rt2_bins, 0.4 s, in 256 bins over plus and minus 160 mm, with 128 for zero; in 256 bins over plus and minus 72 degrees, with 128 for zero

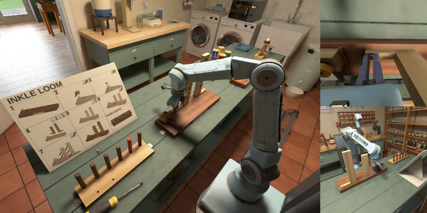R 511 34 53, -1 -4 -100, 25 -97 4, 9. Camera 140 576 601, 51 -57 -65, -72 -70 5

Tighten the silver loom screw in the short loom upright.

0 131 129 128 129 130 192 169
